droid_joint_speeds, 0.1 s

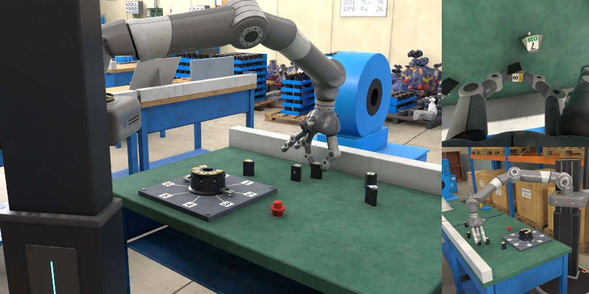R joints 69 75 39 55 -58 72 -103, 523 -550 55, 6 6 -100, 68 73 9, 29, tips 0 -27 177, 30 124 157, 0 25 179, -30 125 157. Torso joints 836. Base. Camera -995 -504 512, 95 17 -26, 17 -98 -1

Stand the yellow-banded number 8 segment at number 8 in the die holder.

[0.00, -0.01, 0.00, 0.02, 0.00, -0.01, 0.02, 0.92, 0.000, 0.044, -0.014, 0.000, -0.036, 0.030, 0.000, -0.066, -0.024, 0.000, -0.034, 0.029, 0.000, 0.000, 0.000, 0.00]
